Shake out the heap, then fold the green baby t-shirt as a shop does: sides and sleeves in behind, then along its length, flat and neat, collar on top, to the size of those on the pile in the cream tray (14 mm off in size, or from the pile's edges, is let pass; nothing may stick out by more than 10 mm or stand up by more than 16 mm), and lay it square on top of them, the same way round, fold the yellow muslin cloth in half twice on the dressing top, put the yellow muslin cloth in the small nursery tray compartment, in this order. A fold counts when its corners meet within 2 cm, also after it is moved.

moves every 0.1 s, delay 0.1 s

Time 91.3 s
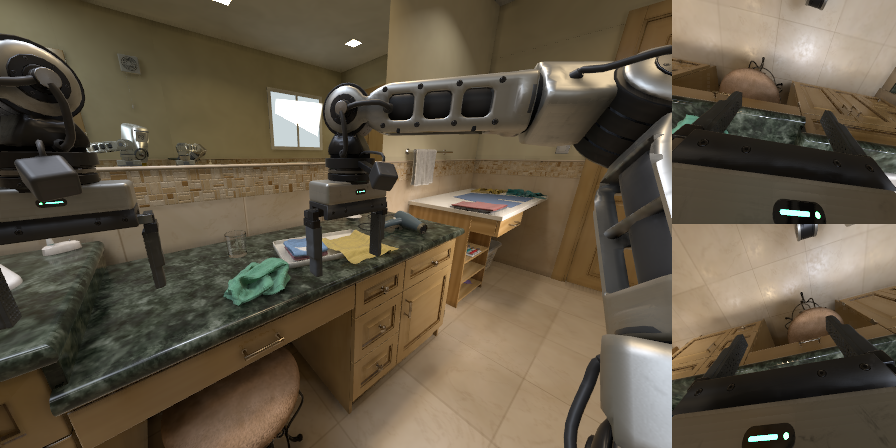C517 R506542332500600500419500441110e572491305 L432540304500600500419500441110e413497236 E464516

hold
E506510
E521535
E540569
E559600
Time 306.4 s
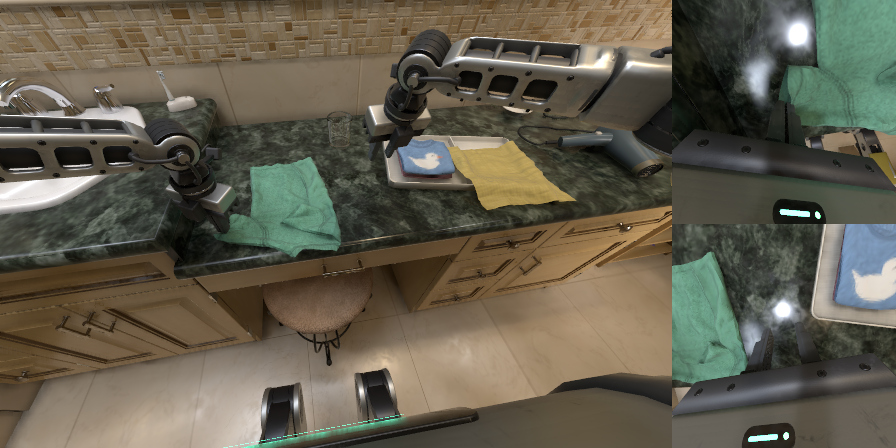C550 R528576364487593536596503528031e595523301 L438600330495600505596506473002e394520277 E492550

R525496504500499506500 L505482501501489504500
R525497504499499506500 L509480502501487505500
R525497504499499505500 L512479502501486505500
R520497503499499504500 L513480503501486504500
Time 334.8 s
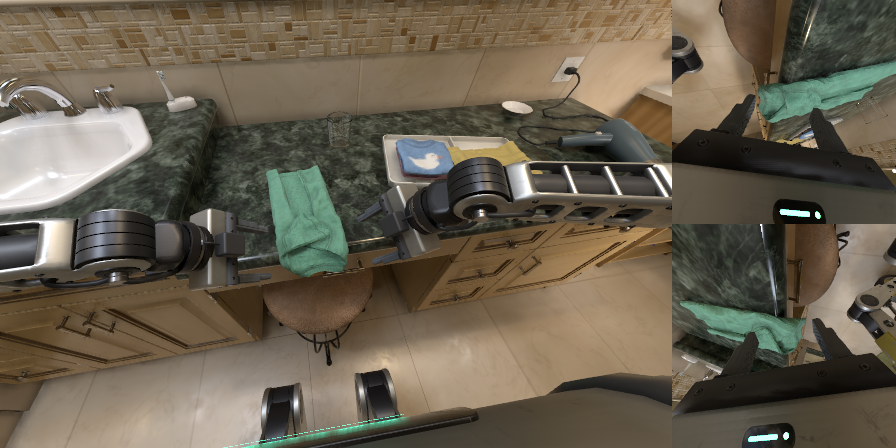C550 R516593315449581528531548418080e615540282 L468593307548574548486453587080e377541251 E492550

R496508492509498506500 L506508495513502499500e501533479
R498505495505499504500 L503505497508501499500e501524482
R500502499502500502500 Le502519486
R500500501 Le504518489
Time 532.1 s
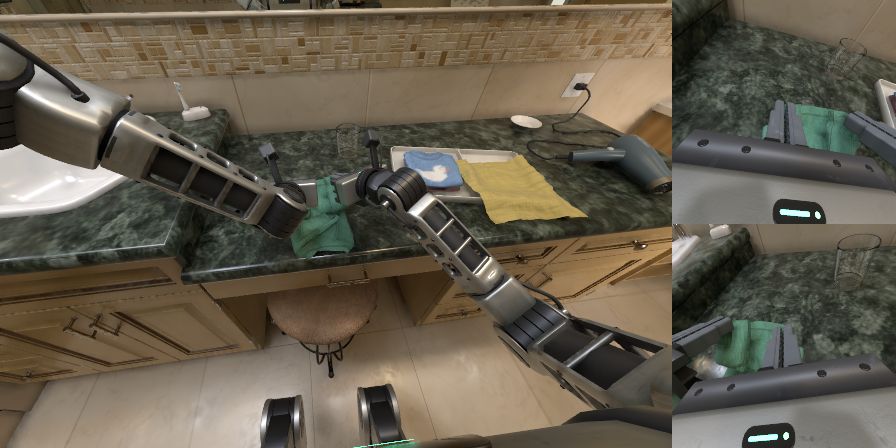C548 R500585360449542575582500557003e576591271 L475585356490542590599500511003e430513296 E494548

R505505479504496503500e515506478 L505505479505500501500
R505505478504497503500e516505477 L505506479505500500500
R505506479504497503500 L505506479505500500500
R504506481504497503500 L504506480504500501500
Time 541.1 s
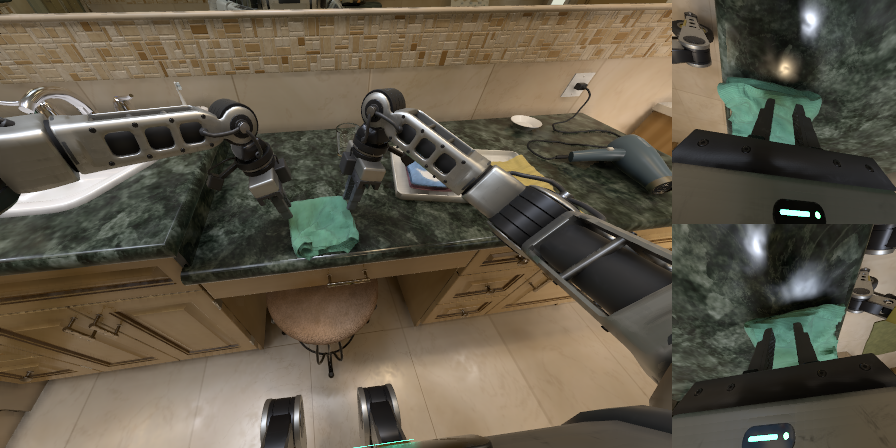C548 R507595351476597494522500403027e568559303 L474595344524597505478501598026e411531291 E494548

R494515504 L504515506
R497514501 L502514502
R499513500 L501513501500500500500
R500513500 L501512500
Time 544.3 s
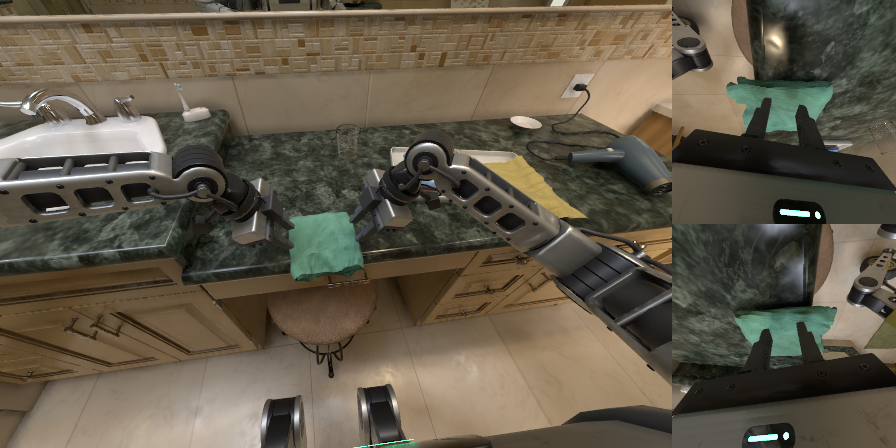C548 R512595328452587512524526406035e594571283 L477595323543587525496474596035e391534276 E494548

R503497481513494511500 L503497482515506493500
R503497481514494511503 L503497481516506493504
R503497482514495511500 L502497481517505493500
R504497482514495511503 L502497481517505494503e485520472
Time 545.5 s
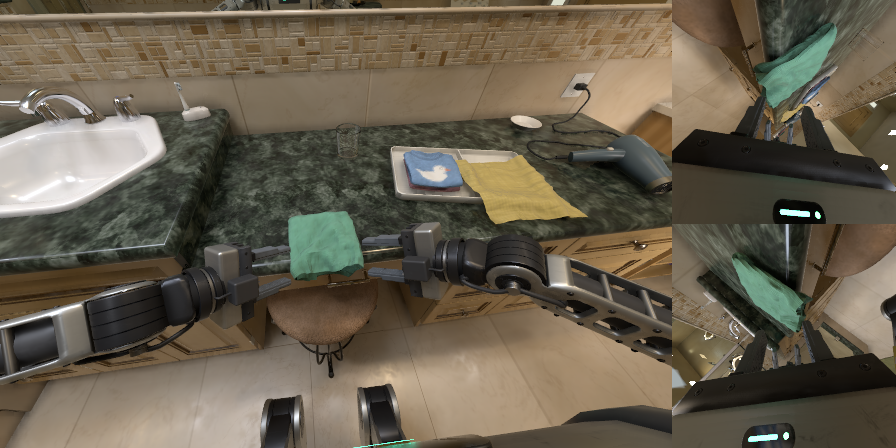C548 R516591309423549541519579442050e619565248 L479590305562549562502421561050e379560240 E494548

R502501496508501501500 L499501496508499501500e516539460
R502502497509501502503 L498502496509499501500e520537457
R502502497510501502504 L498503496510499501504e525536453
R503505496512501502500 L498506496512498502500e535536445
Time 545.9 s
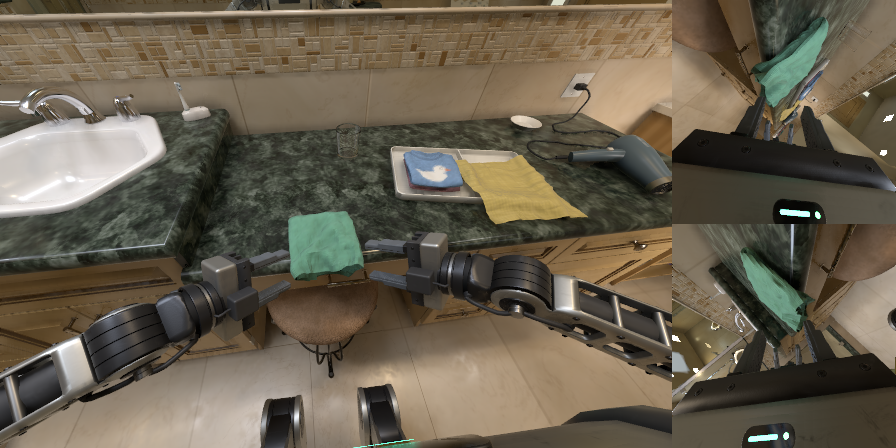C548 R517591308423541548517587453054e620565243 L478591303561541568503413550054e387576222 E494548

R503509495514502502500 L497510495514497502503e541530441
R504512495515502502500e489517466 L497513495515497503500e539519445
R504513496515503501504 L497514495515497503500e533511456
R504514497514503501500 L497514495514497503500e527505466
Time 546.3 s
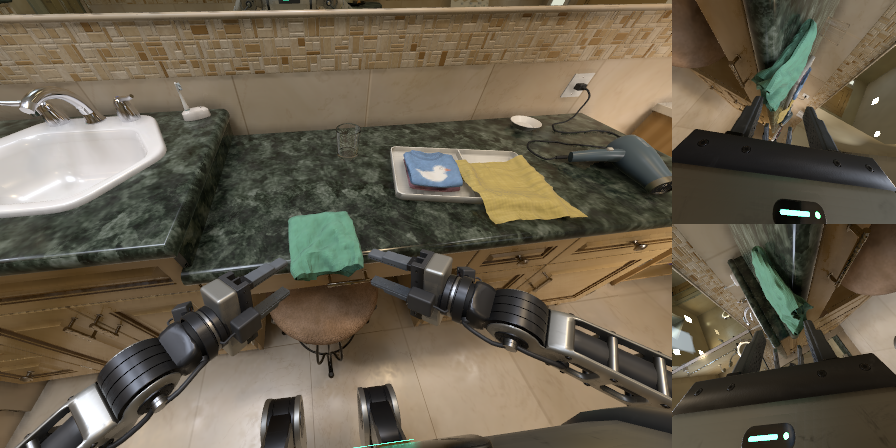C548 R518596306423528558513595472058e616571229 L477596301557527578504405531057e403585200 E494548

R503514497513503501500 L498514495513497503503e520502475
R502513498511502501500 L498513497511498502500e515500483
R502512498508502501500 L499512497508498502500e510500489
R502510498506502501500 L499510498506498502500e506500494
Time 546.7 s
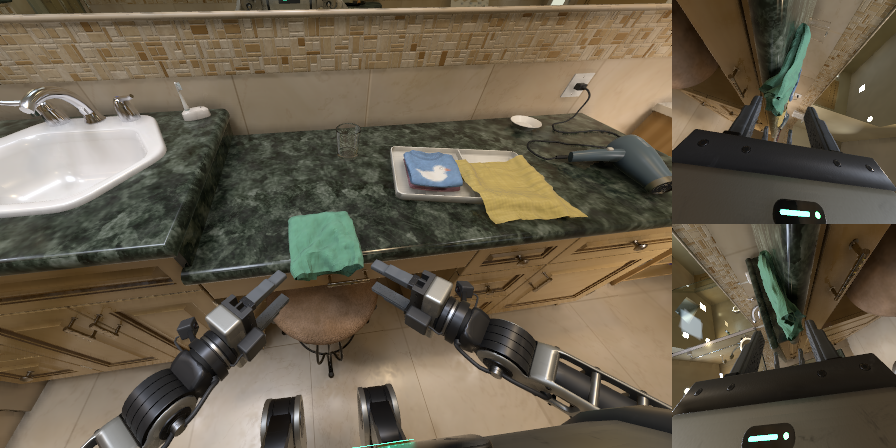C548 R519601305425516564511599488058e612575222 L476601299553516583507401515060e410585192 E494548

R500507499 L501507499e505502497
R497505502501500500500 L502505503
R495504505 L503504506500500500500
R494503506 L504503507
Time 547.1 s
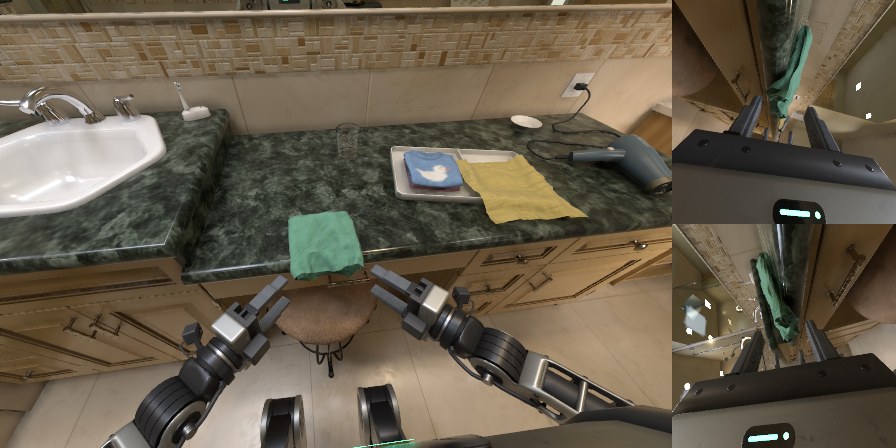C548 R519604305426514565511599491058e610577222 L477604300552514584508401512060e412587192 E494548

R494502505 L504502506
hold
L501500501
hold
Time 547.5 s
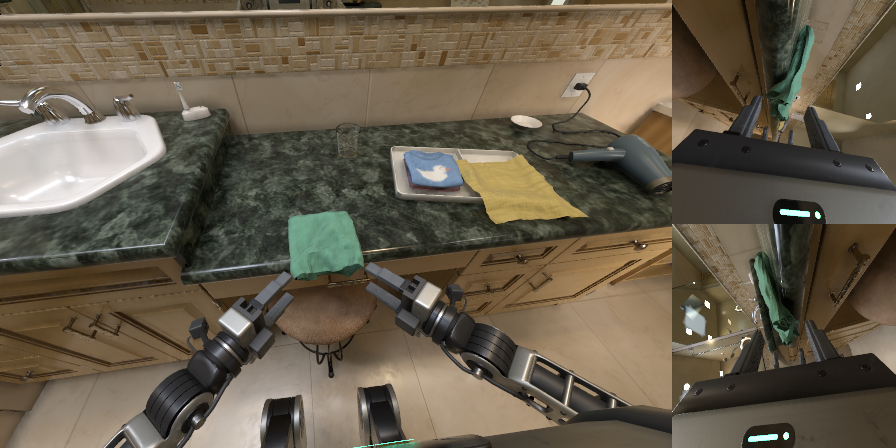C548 R517604307426514565511599491058e609579223 L478604302552514584508401512060e413588194 E494548

hold
R501494502499500498495 L499494501499500501493
R501489502498500497485 L498489502497500502484
R502484502496500496500 L498485502495500503500e508502497
R502482502495501495490e500499498 L498482502494500503489e513505496
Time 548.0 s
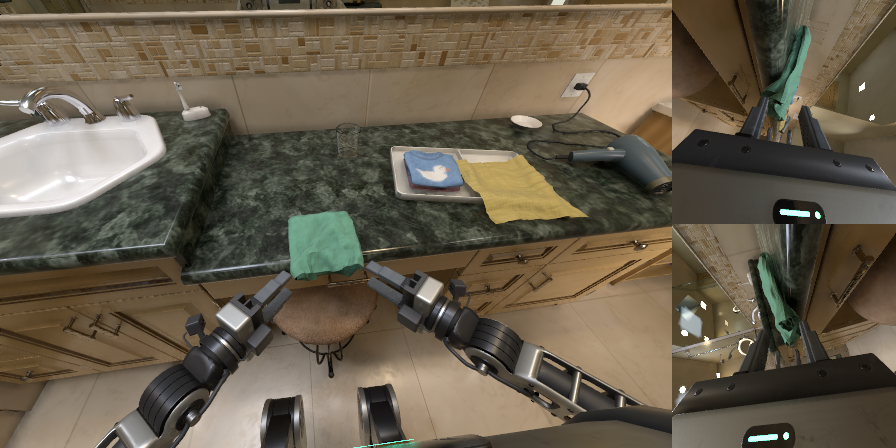C548 R518600307426519565515598488043e610577223 L477600302552519583510402516044e414589193 E494548

R501481503495501495500e497503497 L498481502494500504500e516507498
R501483503495500494492e495506500 L497483503494500504492e518509502
R501487505495499494500e496506505 L498486504493500504500e519511506
R500491505495500494493e496506510 L498491504493500505493e518512511
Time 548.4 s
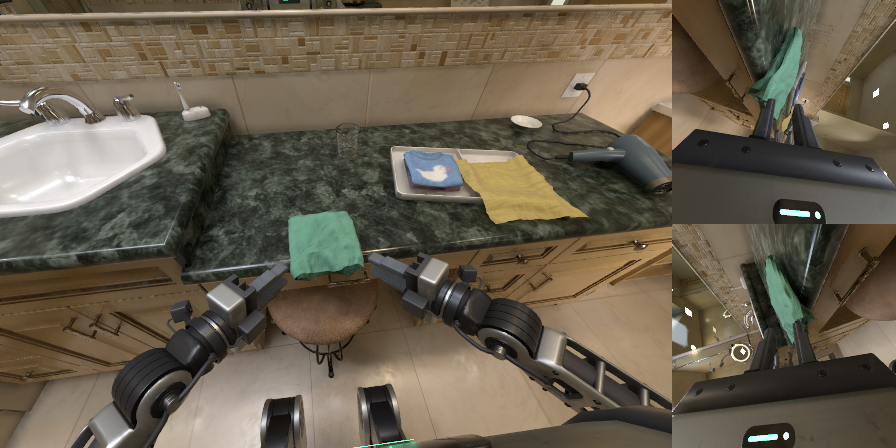C548 R518593309429530563523595480025e609579224 L476593304551530581516405525025e422592194 E494548

R498495508494500493500e495509516 L499496508492500505500e515513518
R496499511493500492493e491512523 L501499512491500505494e513515528
R492502517492500492500e486516532 L503501519490500506500e513516541
R489502521492500491497e481517541 L505502524489500507496e513516551
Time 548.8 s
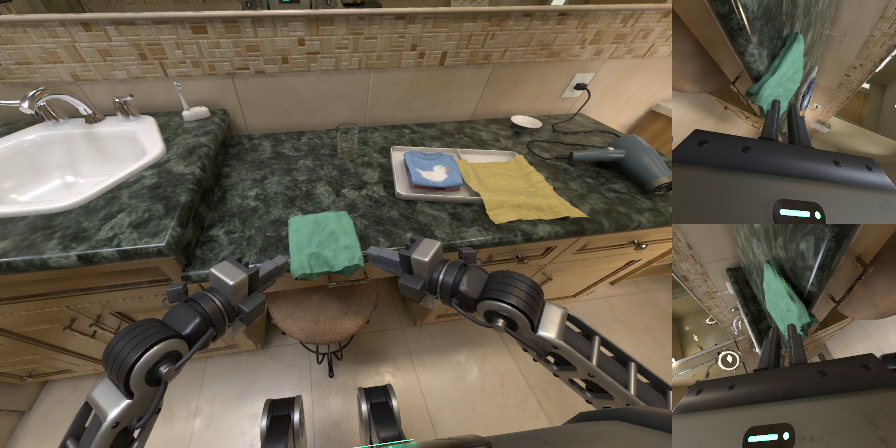C548 R516592314433544559533590471011e605584233 L477592309548544576523410537012e428598206 E494548

R487502524491500490500e477516548 L505503529489500507500
R486502525491500490494e474512551 L506503530488500507494
R486502526491500490500e473507549 L506502530489500507500
R487501525492500491500e473502545 L505501528490500506500
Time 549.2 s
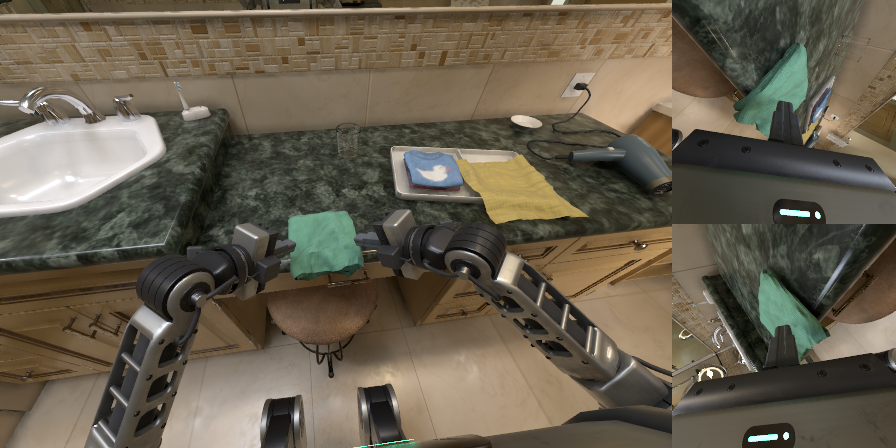C548 R510593324440561552546579460000e594590254 L479593321542561568532420551000e433602230 E494548

R489501522494500492500e477499537 L504501525491500505500
R491502519495500494500e481498530 L504501521493500504500
R493502516496500495500e485497522 L502502517495500504500e498493528
R495503513497500496500e488497517 L501504515496500503500e490491523
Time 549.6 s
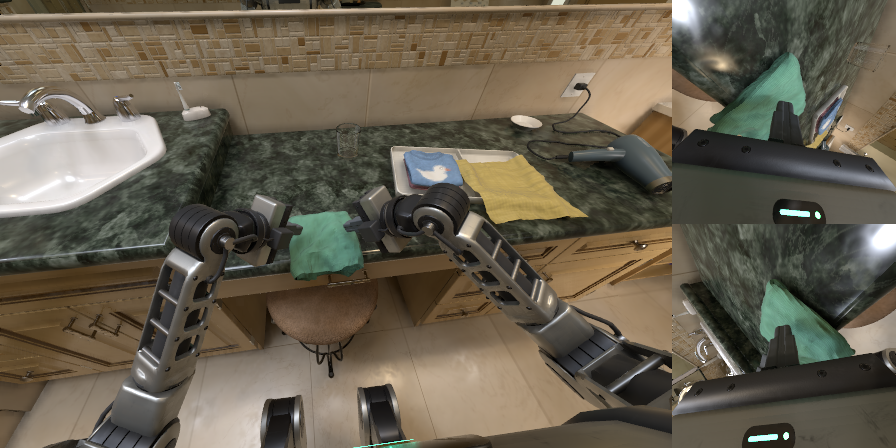C548 R506594333447570547553571454000e586589268 L481593331538570560537429560000e436599246 E494548

R496505512497500497500 L500506513497500502500e489492518
R496507511498501498500 L500506511497500502500e491494514
R497507508499500498500 L500507508e492495510
R498507505499500499500 L500507505499500501500e493496505
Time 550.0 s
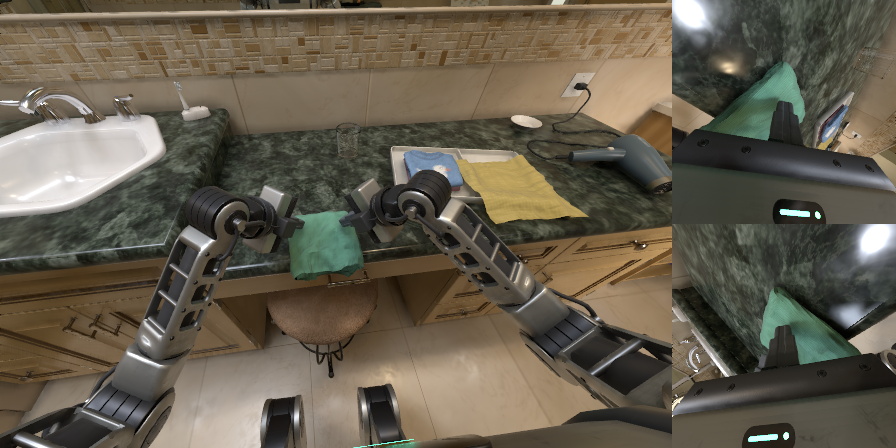C548 R504596337450574545556567451000e582588272 L481596336535574557539433563000e432596253 E494548

R500508502 L500508502499500500500e495498500
R500508500 L500508501
R501508500 L500509500
R500508500 L500508500
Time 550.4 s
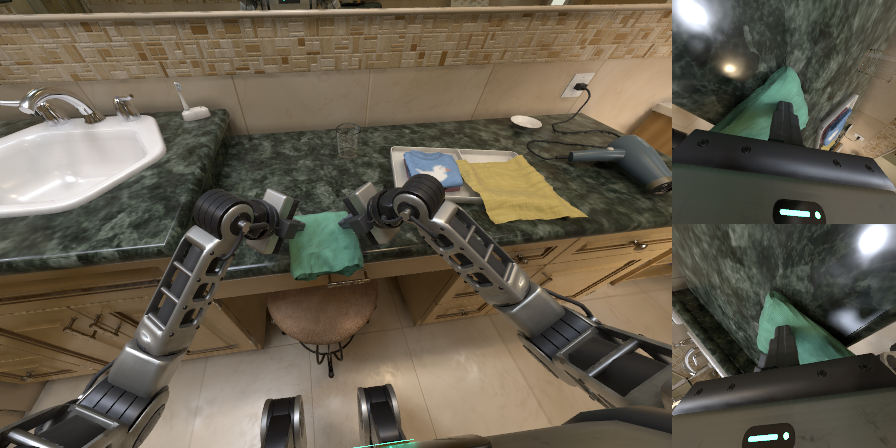C548 R504600338450574544556567451000e582589271 L481600336535574557539433563000e430596252 E494548

R500507500 L500506500
R500505500 L500505500
R500503501 L500503501
R500501502 L500501502
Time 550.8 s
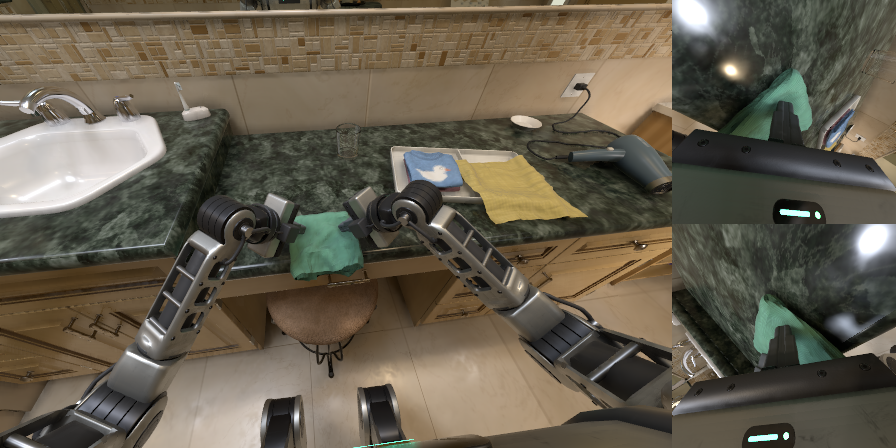C548 R504602338450574544556567451000e582589270 L481602336535574557539433563000e430597251 E494548

R499500504 L500500504
R499500505 L499500505
R499500506 L499500506
R499499507 L499499507
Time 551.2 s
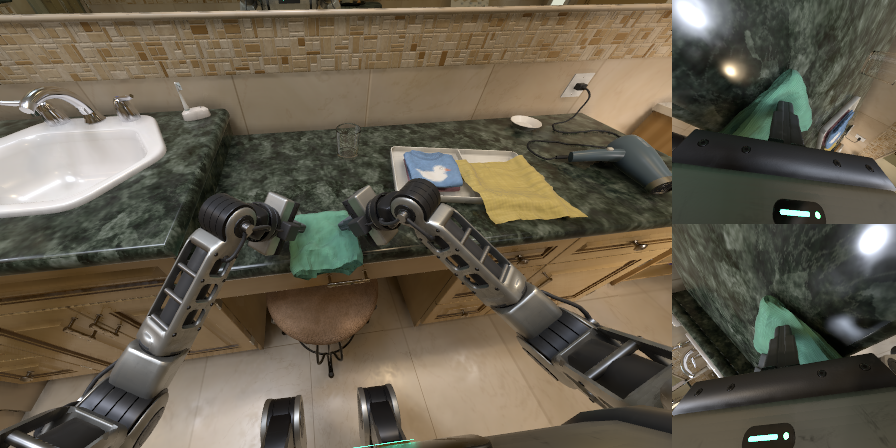C548 R504602340450574544556567451000e581589271 L481602338535574557539433563000e430596252 E494548

R499499507 L499499507
R499500507 L499500507
R499500506 L499501505
R499500504 L499500504
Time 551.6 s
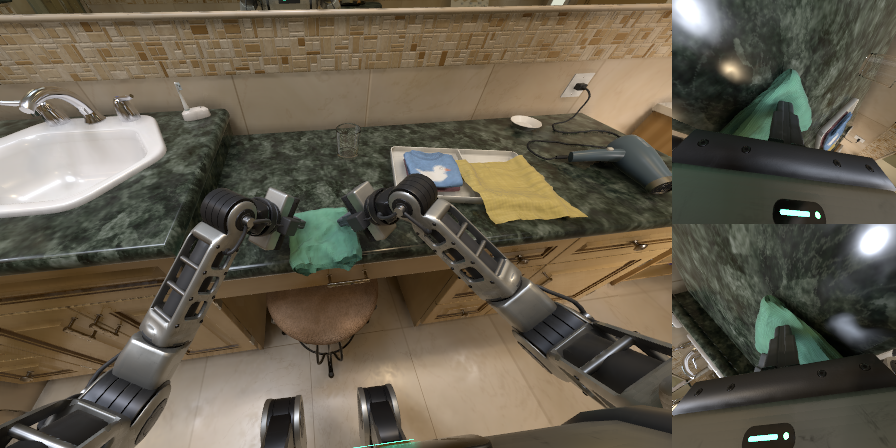C548 R504602343450574544556567451000e580588273 L480602341535574557539433563000e431595254 E494548

R500500502
L500500501
hold
hold
R500502500 L500502500
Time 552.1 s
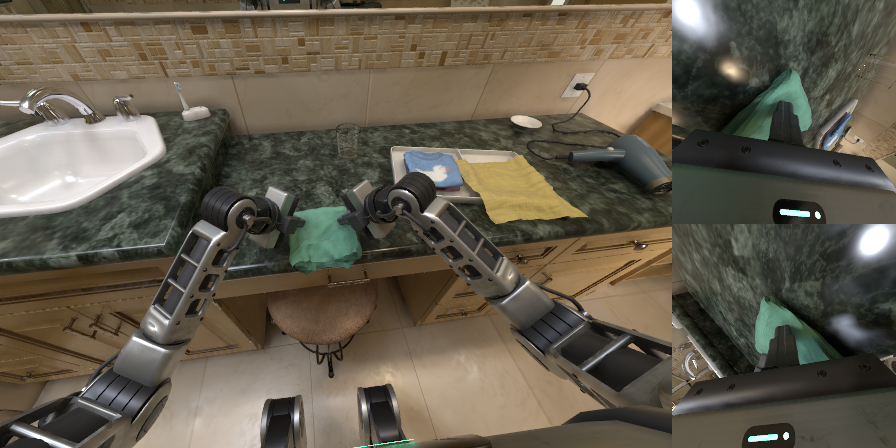C548 R504602343450574544556567451000e580588273 L480602342535574557539433563000e431595255 E494548

R500504500 L500504500
R500505500 L500505500
R500504500 L500504500
R500502499 L500503499
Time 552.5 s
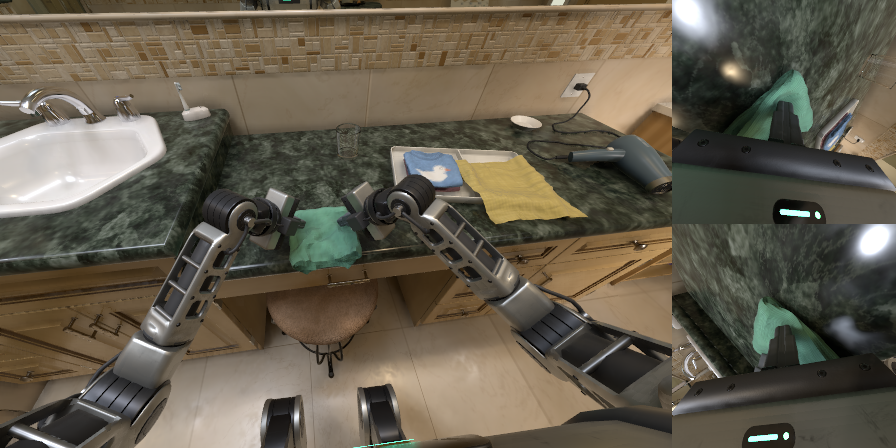C548 R504603344450574545556567451000e580589273 L480603342536574557539433563000e431596254 E494548

R500502498 L500502498
R501502496 L500502496
R501501494 L501502494
R501501493 L501502493
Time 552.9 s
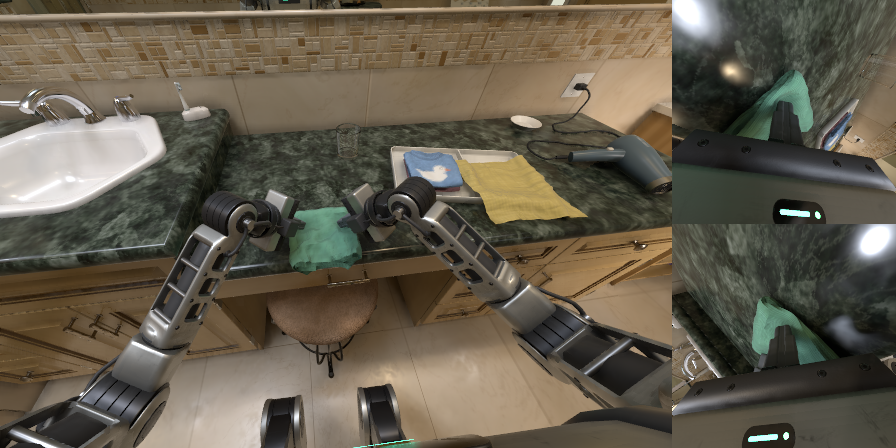C548 R504603342450574545556567451000e581589272 L480603340536574557539433563000e430596253 E494548

R501502494 L501502494
R501502495 L501502495
R500501496 L501502496
hold
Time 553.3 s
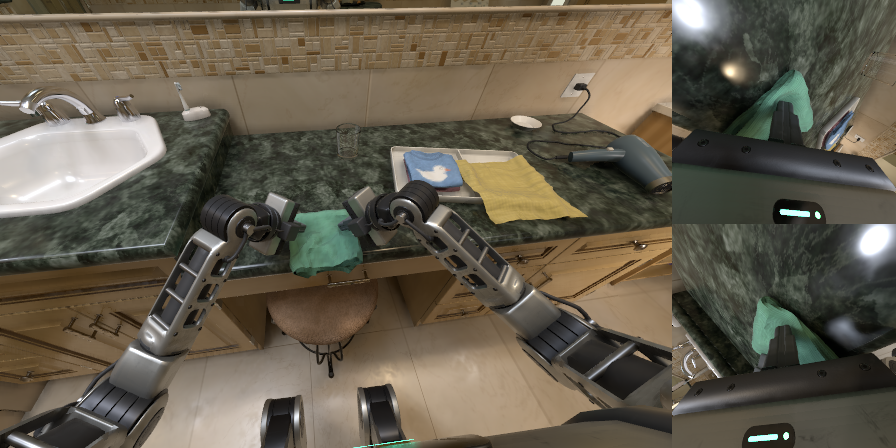C548 R504603340450574545556567451000e581589270 L481603338536574557539433563000e430596252 E494548

hold
hold
R500497499 L500498499
R500492499 L500493499
R500488499 L500488499
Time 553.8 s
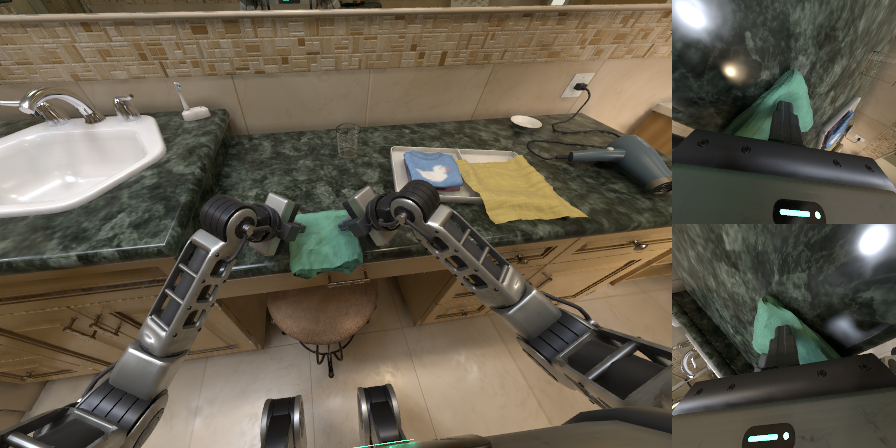C548 R504602340450574544556567451000e581589271 L481602338535574557539433563000e430596252 E494548

R500486499 L500486499
R500486498 L500486498
R500488497 L501488497
R501490494501500501500 L500490494502500499500
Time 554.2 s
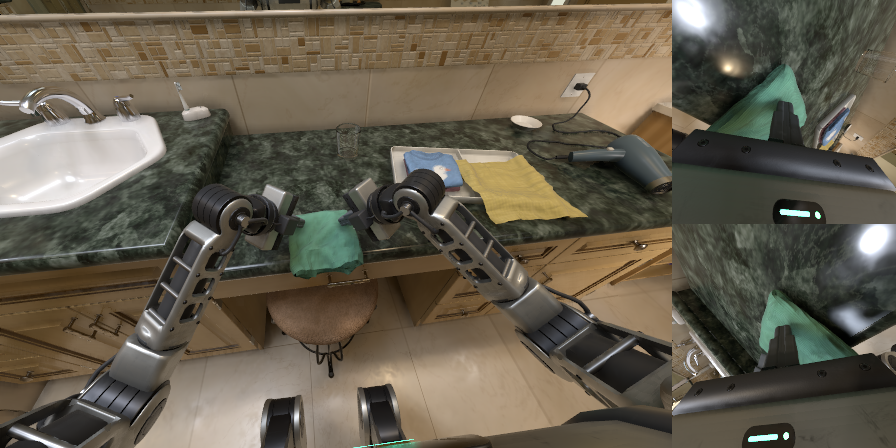C548 R504596339450574544556567451000e581588273 L481596337535574557539433563000e431595254 E494548

R503491490502500502510 L500492489503500498510
R506493484504500504508 L499493483505500497508
R508494480506500506510 L498493479507500496500
R509495478506500508500 L497495476508500495504
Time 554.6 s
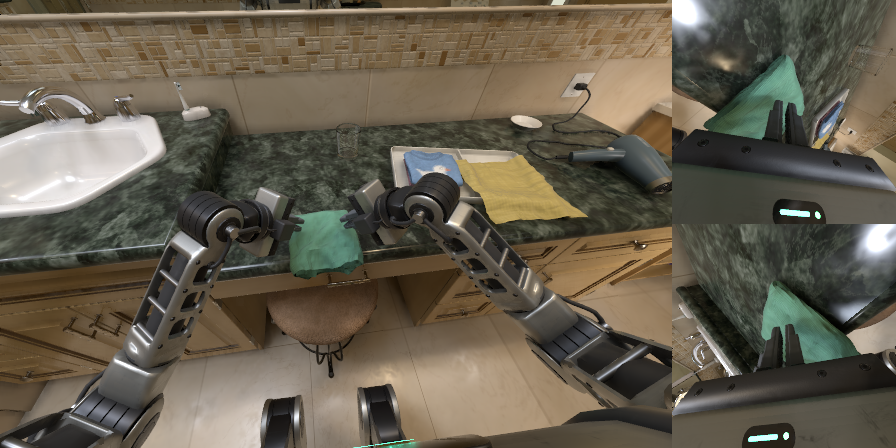C548 R507593332446569549552573455010e586589266 L480593330538568562536427558006e428598247 E494548

R510496477506500508505 L498496475509500495509
R511497477507500508500 L497497474509500495500
R512498476508500508505 L496498473509500494505
R513499475508500509500e528491455 L495500471510500493500
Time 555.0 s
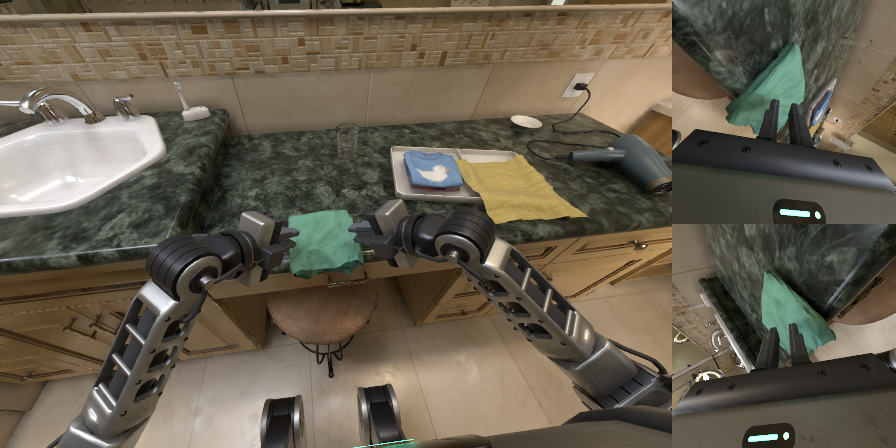C548 R511591322438556555542583463020e596590250 L479591319543556570530417548020e424600229 E494548

R514500474508500509505 L494500470511500493505
R514501474508500509500 L494500470511500494500
R512501476509499509505 L495501472511500494505e492484443
R510502481508499509500e513483461 L496502478510500494500e500484450
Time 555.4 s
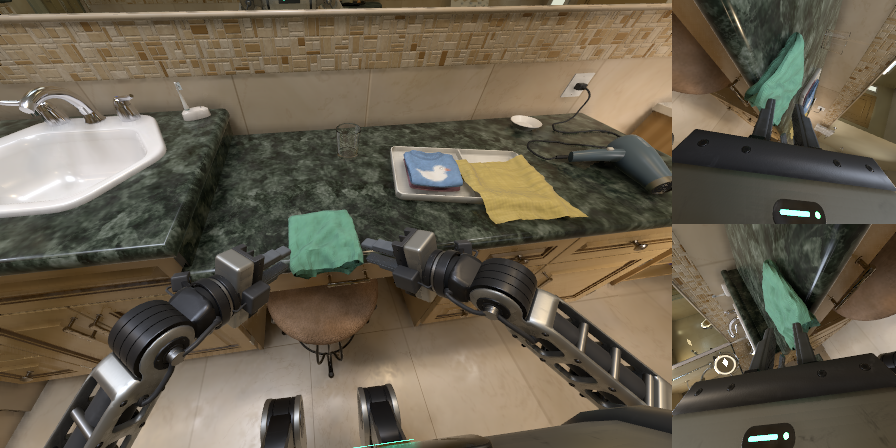C548 R517591311432540561531591474030e607582230 L476591307548540578521408534030e418595204 E494548

R507502486507500508504e505489468 L497503484509500494504e504486461
R503505492506500507500e501493478 L500505490508500495500e502489474
R500508495505500506504e500496487 L501508495507500496504e500491484
R499512497505500506500e500497492 L502512497506500496500e499493489
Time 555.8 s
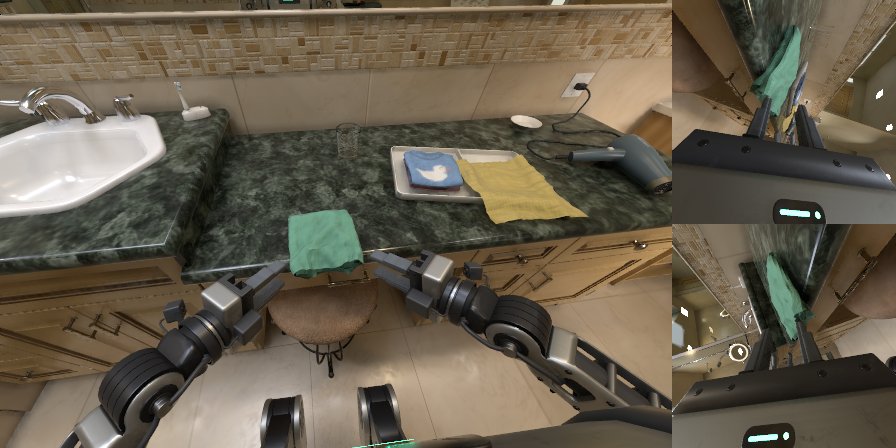C548 R519593307428527564521596483038e608579220 L476593302551527582514404522038e419590191 E494548

R499514497504500506504 L501514497505500496504e498494492
R500515497504500505500 L501515497505500496500e495496496
R500515498504500504500 L502515498505500497500e493497500
R499513498503500503500 L502513499504500498500e492497503
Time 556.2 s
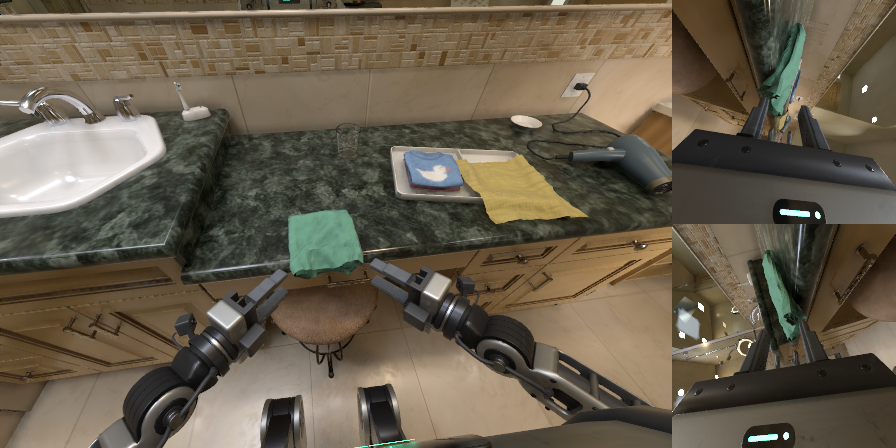C548 R519599306426517565513599489042e610577221 L476599300552517584509401515042e417588189 E494548

R500510498502500502500 L501510499503500498500e491497504
R500506499 L500506499e494499503
R500502500500500501503 L500502500500500500503e498500501
L500500500
